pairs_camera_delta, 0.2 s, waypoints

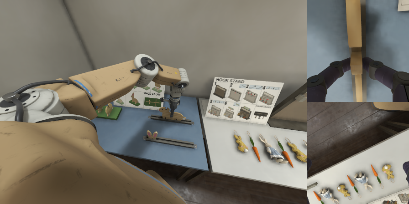R 538 230 170, 0 70 72, -76 -46 45, 126, tips 0 -74 146, 0 74 147. L 127 83 719, 0 69 72, 17 -71 68, 6, tips 0 12 146, 0 -11 147. Base. Head 40 46. Camera 653, 0 -69 -72

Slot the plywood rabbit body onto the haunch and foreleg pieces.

R: position x=+0 y=+0 z=+0 rotation rx=+0.0 ry=+0.0 rz=+0.0 index index_x=+0 index_y=+0 index_z=+0 | L: position x=+0 y=+0 z=+0 grip=-6 thumb thumb_x=+0 thumb_y=-21 thumb_z=-12 index index_x=+0 index_y=+30 index_z=-19 | base forward=+0 left=+0 turn_left=+0.0 | head pan=-0.1 tilt=+0.0
